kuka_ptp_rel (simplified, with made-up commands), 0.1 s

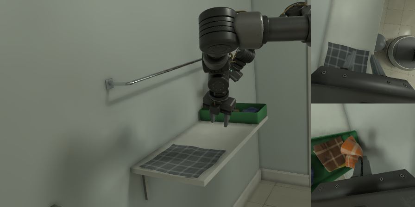R joints 100 37 -122 84 -32 -18 43, 745 -312 997, 68 6 -73, 73 1 68, 3. L joints 99 36 -120 109 -36 -5 66, 550 150 955, 24 -42 -88, -97 -1 -26, 44. Torso joints 784. Base. Camera 41 1253 1339, 57 -79 -23, -82 -56 -12

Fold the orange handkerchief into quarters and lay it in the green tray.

R: PTP_REL {A1 -1.56, A2 -0.31, A3 0.15, A4 -2.17, A5 2.48, A6 0.41, A7 -1.35}
R: GRIP(5.8)
